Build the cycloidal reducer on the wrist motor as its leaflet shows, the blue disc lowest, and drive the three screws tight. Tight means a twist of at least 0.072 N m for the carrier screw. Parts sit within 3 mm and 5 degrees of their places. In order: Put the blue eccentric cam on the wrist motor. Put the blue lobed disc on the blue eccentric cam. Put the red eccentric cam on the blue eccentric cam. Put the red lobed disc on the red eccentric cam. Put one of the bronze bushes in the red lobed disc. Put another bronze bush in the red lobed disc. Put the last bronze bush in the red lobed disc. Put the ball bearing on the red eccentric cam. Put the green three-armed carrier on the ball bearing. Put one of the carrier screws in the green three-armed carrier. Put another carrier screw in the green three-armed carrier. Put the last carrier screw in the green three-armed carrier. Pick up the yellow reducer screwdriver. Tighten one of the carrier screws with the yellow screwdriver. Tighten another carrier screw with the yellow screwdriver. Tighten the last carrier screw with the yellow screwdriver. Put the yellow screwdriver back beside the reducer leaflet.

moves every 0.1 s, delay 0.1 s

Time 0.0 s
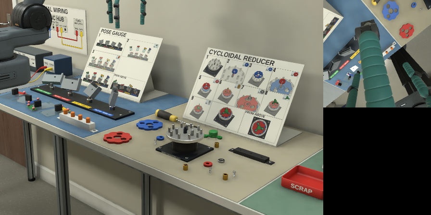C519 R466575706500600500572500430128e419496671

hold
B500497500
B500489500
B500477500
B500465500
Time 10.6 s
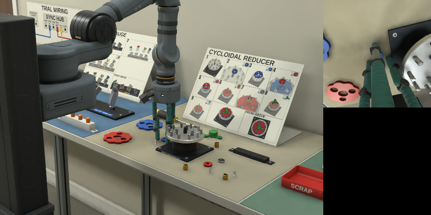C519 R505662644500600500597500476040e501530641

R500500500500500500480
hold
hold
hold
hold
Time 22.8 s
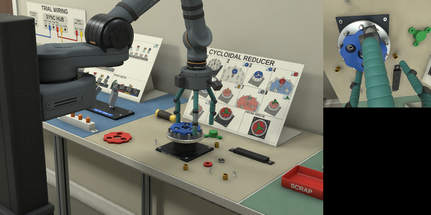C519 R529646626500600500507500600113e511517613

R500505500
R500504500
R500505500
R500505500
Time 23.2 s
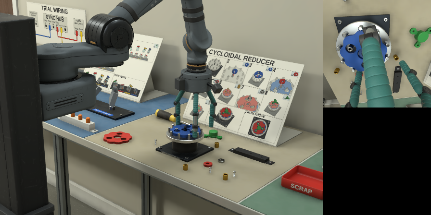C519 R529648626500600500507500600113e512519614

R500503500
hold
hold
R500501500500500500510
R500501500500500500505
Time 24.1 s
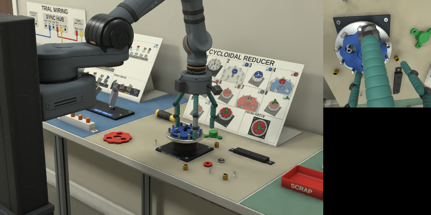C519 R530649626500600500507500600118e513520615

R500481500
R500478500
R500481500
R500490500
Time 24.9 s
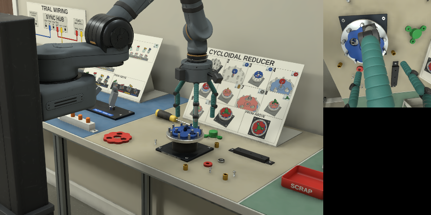C519 R530640626500600500507500600118e508513611

R506494478500524500460
R510495464500537500460
R513498454500545500460
R514500448500549500460
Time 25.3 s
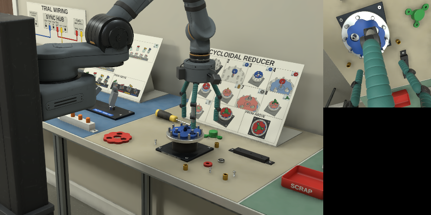C519 R532638618500600500538501592104e510511605

R514504450500550500460
R511518460500550500460
R507533473500547500462
R504536486499540500500
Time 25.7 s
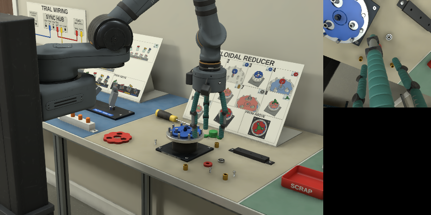C519 R537641598500600501591500542075e517512592

R501530496499530500500
R500516501500516499500
R500505501
hold
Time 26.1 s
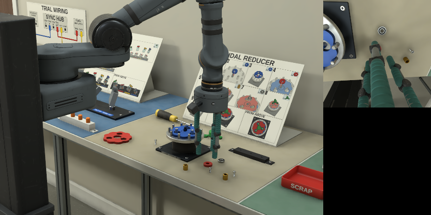C519 R538653594499600500600501498042e525522591

hold
R500505500500501500500
R499511501500502500500
R499516501
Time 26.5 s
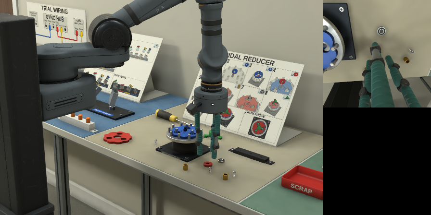C519 R538654594500600500600500497040e525522592

R500517500
R501516500
R500512500
R500506500
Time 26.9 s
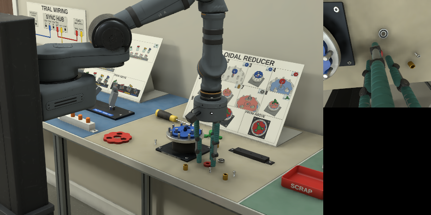C519 R538661594500600500600500496040e529529593

hold
R500500500500500500500
hold
R500500500500500500480
hold
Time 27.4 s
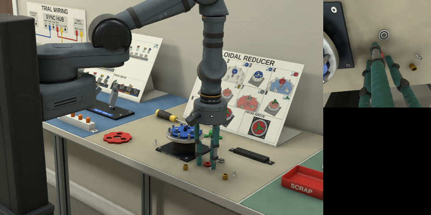C519 R538663594500600500600500496040e529530593

hold
hold
hold
hold
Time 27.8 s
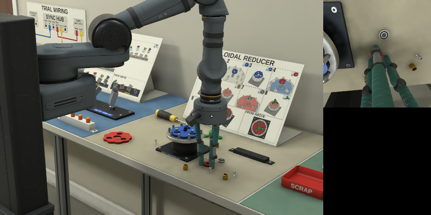C519 R538663594500600500600500496027e529530593

hold
R500500500500500500490
R500498500
R500486500500498500500
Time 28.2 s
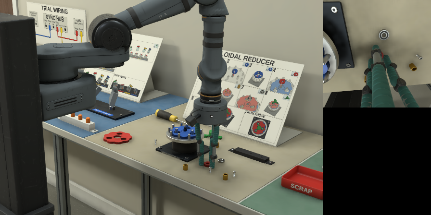C519 R538662594500600500600500496027e529530593

R499473501500494500500
R497462505500478500500
R494459509500461500500
R490462517499453500500
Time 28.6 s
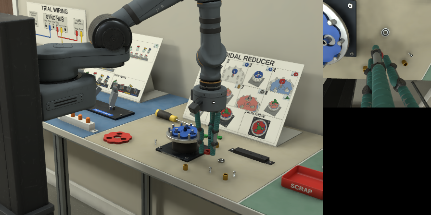C519 R537650596501600500598499518027e524521592

R485470525499452501500
R480482533499452501500
R478493539499452501500
R477499541500452500500
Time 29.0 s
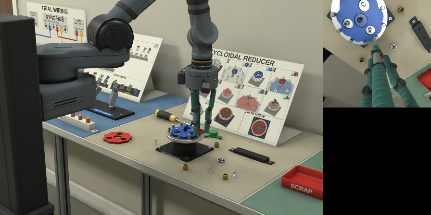C519 R531639607500600499562500578027e513510597

R478500539500454500500
R481501532500461500500
R486501523501471501500
R492501513501485501500
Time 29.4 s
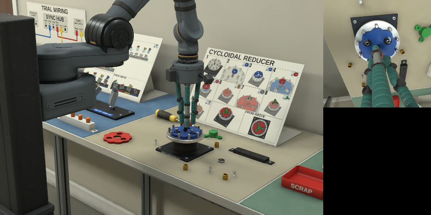C519 R522639622501600499505501600027e506510610

R498500504501495500500
hold
hold
hold
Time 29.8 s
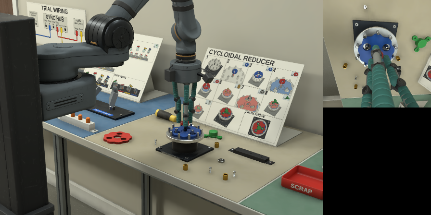C519 R521639624501600500496500600027e505510612

R500502500
R500505500
R500506500500499500500
R500505500
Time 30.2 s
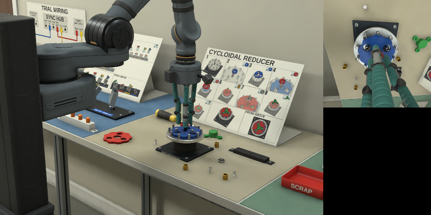C519 R521641624500600500496500600027e505511612

R501505500500500500500
R501505500
R500505500
R500505500
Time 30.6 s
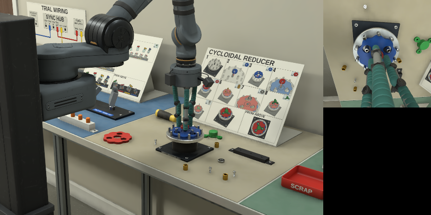C519 R521643624500600500495500600027e507513613

R500505500
R500505500
R500503500
hold
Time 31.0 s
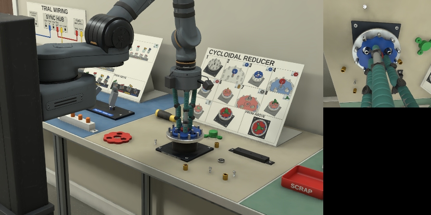C519 R521645624500600500495500600027e508514614

hold
R500501500500500500510
R500501500500500501508
hold
R500500500500500500500
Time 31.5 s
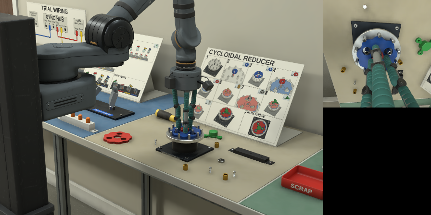C519 R521645624500600500495500600032e508515614

hold
hold
R498487501500500500540
R493475503500500500540
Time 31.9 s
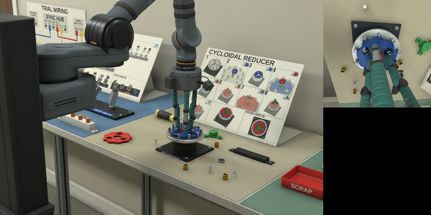C519 R521645624500600500495500600035e508515614

R474479514500501500540
R453492524500502500540
R444499531500501500540
R443501531500501501540
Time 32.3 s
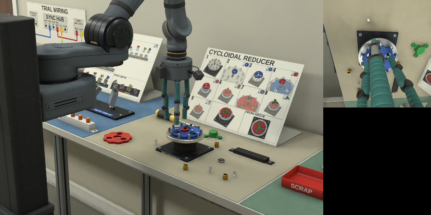C519 R511638630500600501497500600058e498508617

R444504529500501501540e463502534
R445510528500502501540e462508530
R449522527499502501540e465520531
R454532524500501500534e467531530
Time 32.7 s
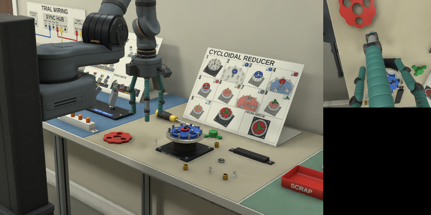C519 R487640643500600500499500600094e482508632

R464531520500501500500e472529522
R474522515e479523509
R487511510
hold
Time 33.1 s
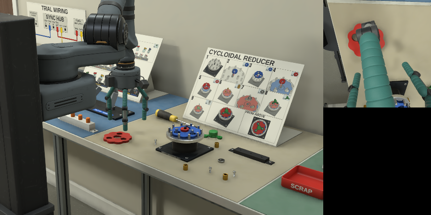C519 R471653651500600499500501600128e469520644

R501499502
R501499501
hold
hold
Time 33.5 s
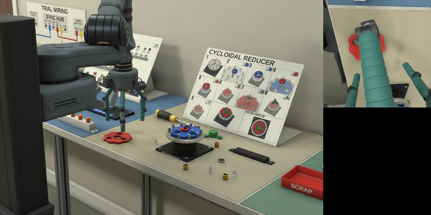C519 R470653652500600500500500600128e468521644

R501506503
R502513505
R502519504
R501522501
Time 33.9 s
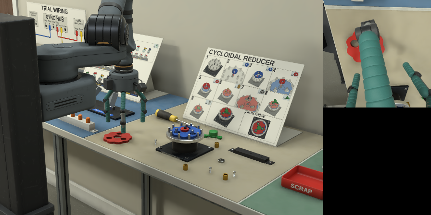C519 R470656653500600500500500600128e469523645

R500520500
R500514500
R500507500
hold
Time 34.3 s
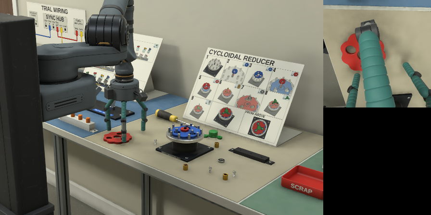C519 R470664653500600500500500600128e469531648

hold
hold
R500500500500501500479
hold
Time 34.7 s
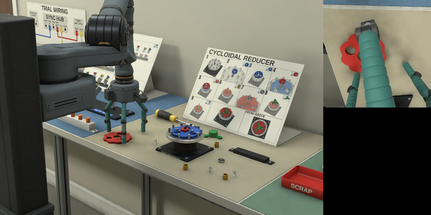C519 R470665653500600500500500600128e469532649

hold
hold
hold
hold
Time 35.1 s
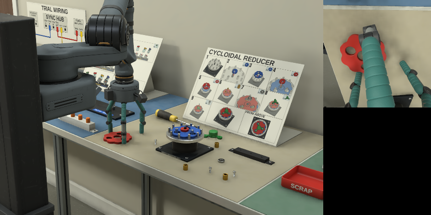C519 R470665653500600500501500600114e469532649

hold
R500500501500500500492
R500498501
R500487500
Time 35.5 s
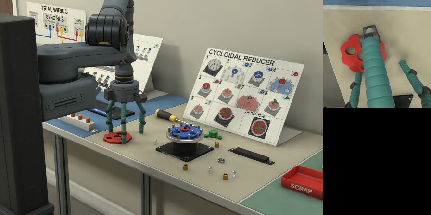C519 R470664653500600500501500600113e469532649

R503473498
R513461494
R526456489500501500500
R537461484
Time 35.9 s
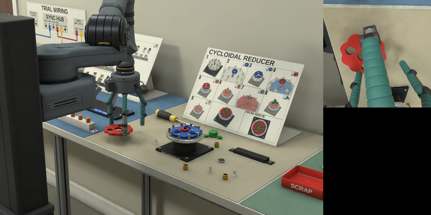C519 R472654652500600500501500600112e471522643

R545471481499502500500
R551484479
R554494478499502500500
R555499477
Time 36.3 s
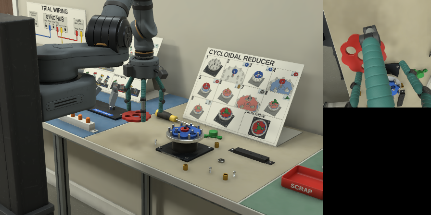C519 R490641645500600500503500600112e484511627

R556500476500502499500
R555500476
R553500478
R544500482500501499500
